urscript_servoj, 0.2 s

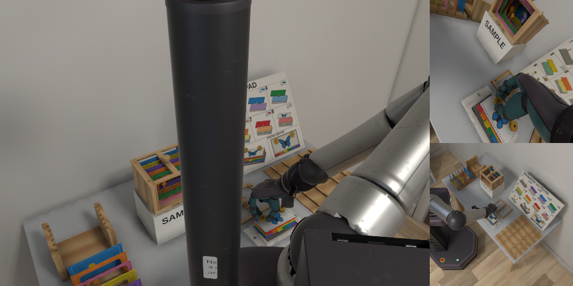R joints 43 65 42 116 -5 6 -84, 441 78 55, 0 0 -100, 39 92 0, 14, tips 14 31 124, 24 60 126, 6 60 125, -9 40 58, -21 40 53. Torso joints 732. Base. Camera -286 121 811, 81 10 -57, 12 -99 -1
servoj([0.7447, 1.1287, 0.7409, 2.0171, -0.0860, 0.1079, -1.4645])
rq_move(218)
set_thumb([0.014, 0.031, 0.124])
set_index([0.024, 0.060, 0.126])
set_middle([0.006, 0.060, 0.125])
set_ring([-0.009, 0.040, 0.058])
set_little([-0.021, 0.040, 0.053])
set_torso([0.732])
set_base([0.000, 0.000, 0.0000])

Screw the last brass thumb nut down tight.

servoj([0.6955, 1.1014, 0.7121, 2.1721, 0.1602, -0.3490, -1.2623])
rq_move(255)
set_thumb([0.016, 0.043, 0.121])
set_index([0.023, 0.056, 0.124])
set_middle([0.006, 0.056, 0.123])
set_ring([-0.010, 0.040, 0.057])
set_little([-0.021, 0.041, 0.052])
set_base([0.000, 0.000, -0.0001])
